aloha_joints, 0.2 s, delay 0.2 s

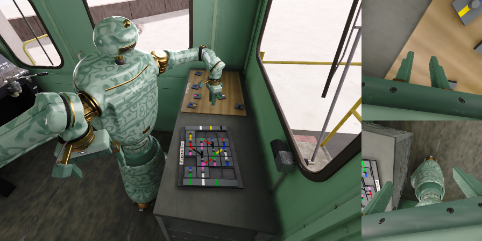R joints 152 74 -106 122 -115 141 -143, 363 -340 251, 0 1 -100, -64 -77 -1, 110. L joints 79 72 -61 128 130 -122 -37, 405 313 69, 1 -2 -100, -72 69 -2, 30. Torso joints 240. Base. Camera 707 -410 662, -43 58 -69, 83 56 -5
[1.375, 1.251, -1.069, 2.233, 2.275, -2.127, -0.651, 0.27, 2.651, 1.289, -1.850, 2.124, -2.005, 2.454, -2.504, 1.00, 0.240, 0.000, 0.000, 0.000]

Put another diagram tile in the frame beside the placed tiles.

[1.252, 1.482, -0.982, 2.107, 2.220, -1.992, -1.145, 0.27, 2.651, 1.289, -1.850, 2.124, -2.007, 2.455, -2.505, 1.00, 0.240, 0.000, 0.000, 0.000]
